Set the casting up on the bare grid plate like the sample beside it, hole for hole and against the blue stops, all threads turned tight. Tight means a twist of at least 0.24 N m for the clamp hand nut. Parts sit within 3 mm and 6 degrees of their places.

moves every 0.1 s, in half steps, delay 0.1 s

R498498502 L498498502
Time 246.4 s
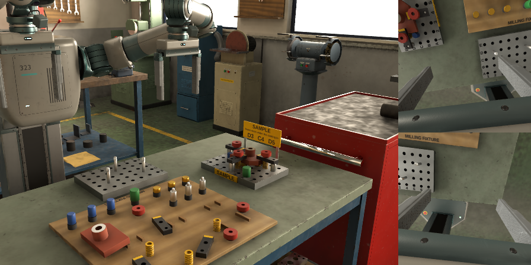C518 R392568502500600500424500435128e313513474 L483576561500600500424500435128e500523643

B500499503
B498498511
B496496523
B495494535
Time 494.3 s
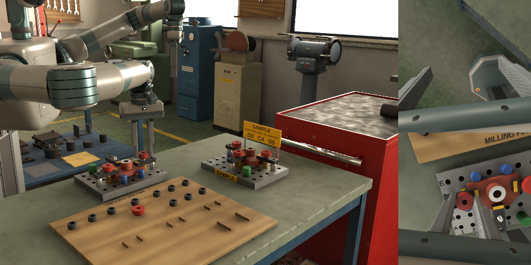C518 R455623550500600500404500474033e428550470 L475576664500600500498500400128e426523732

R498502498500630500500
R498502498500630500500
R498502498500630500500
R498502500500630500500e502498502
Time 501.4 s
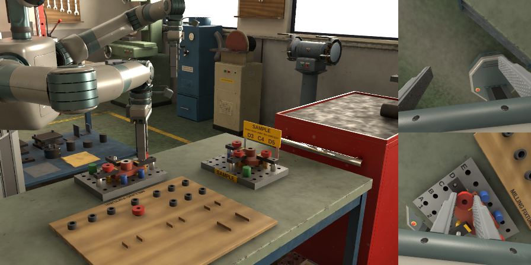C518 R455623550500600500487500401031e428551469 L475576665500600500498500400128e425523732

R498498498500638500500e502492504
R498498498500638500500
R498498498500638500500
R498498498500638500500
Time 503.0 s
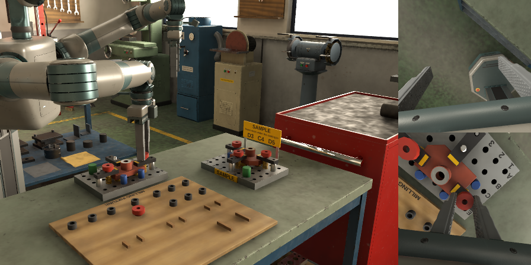C518 R455623550500600500531500595031e428547470 L475576665500600500498500400128e425523733

R498498500500638500500
R498498500500638500500
R498498500500630500500e502492506
R498498500500592500500
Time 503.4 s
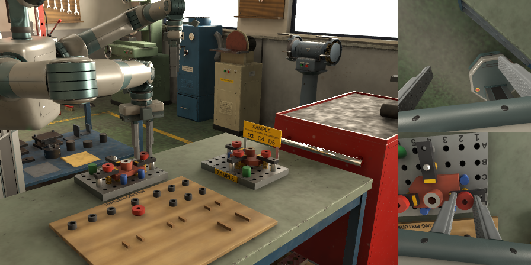C518 R455623550500600500591500541031e428546470 L475576664500600500498500400128e425523732

R498498500500548500500
hold
hold
hold
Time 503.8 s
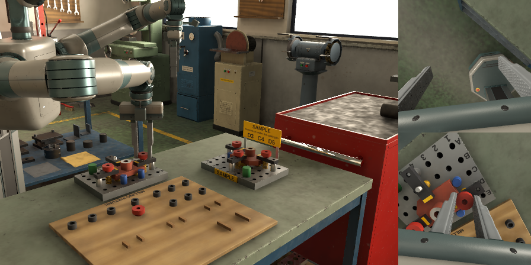C518 R455623550500600500600500502031e428545470 L475576664500600500498500400128e425523732

R498498500500500500511
hold
R498498500500492500500
R498498500500454500500
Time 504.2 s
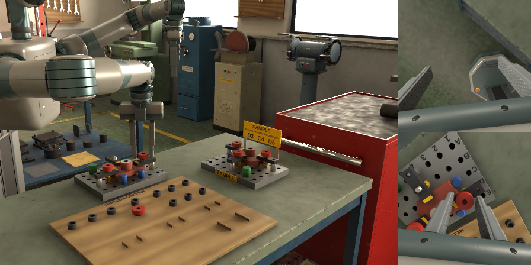C518 R455623550500600500600500502042e428545470 L475576664500600500498500400128e425523732

R498498500500410500500
R498500500500378500500e504506504
R498500498500366500500
R498500500500362498500
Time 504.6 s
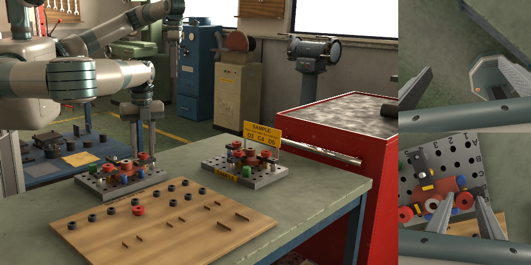C518 R455623550499600500590500543042e428546470 L475576664500600500498500400128e425523732

R496498500500362498500
R496498500500362500500e502506500
R498498498500362500500
R498498500500362500500
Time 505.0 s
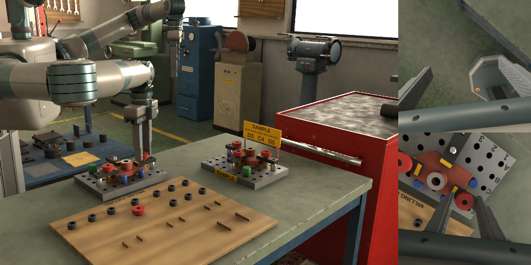C518 R455623550500600500530500595042e428548470 L475576664500600500498500400128e425523732

R498498500500362500500e502506500
R498498500500362500500
R498498500500362500500
R498500500502362500500e500506500
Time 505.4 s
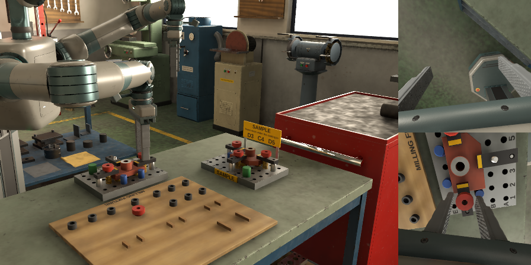C518 R455623550500600499449500586042e428548470 L475576664500600500498500400128e425523732

R498500500502362500500
R498498500500362500500
R498498500500362500500
R498498500500362500500e502508500
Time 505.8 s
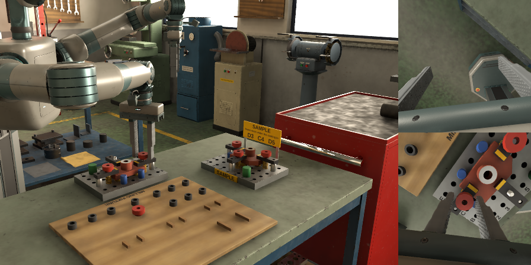C518 R455623550500600500402500521042e428549469 L475576664500600500498500400128e425523732

R498498500500362500500
R498498500500362500500e502502502
R498498500500362500500
R498498500500362500500
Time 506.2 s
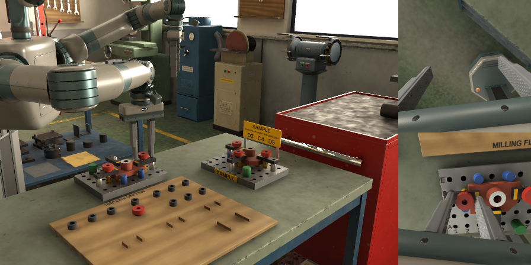C518 R455623550500600500419500441042e428550469 L475576664500600500498500400128e425523732

R498498498500362500500e500506498
R498500498500362500500
R498498500500362500500
R498498500500362500500e502502502
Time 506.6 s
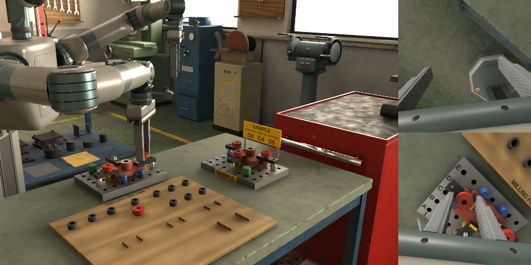C518 R455623550500600500489500401042e428551469 L475576664500600500498500400128e425523732

R498498500500362500500
R498498500500362498500
R498498500500370498500
R498498500500408500500
